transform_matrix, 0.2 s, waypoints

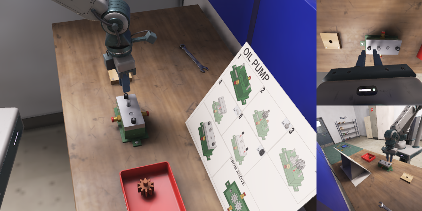R 491 217 108, 4 2 -100, 32 -95 0, 22. Camera 551 -626 830, 3 72 -69, 100 -4 1
matrix: 0.945 0.323 0.044 0.491 0.323 -0.946 0.018 0.217 0.047 -0.003 -0.999 0.108; gripper: 0.022

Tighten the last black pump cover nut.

matrix: 0.815 0.539 0.210 0.475 0.533 -0.841 0.091 0.209 0.226 0.038 -0.973 0.147; gripper: 0.062
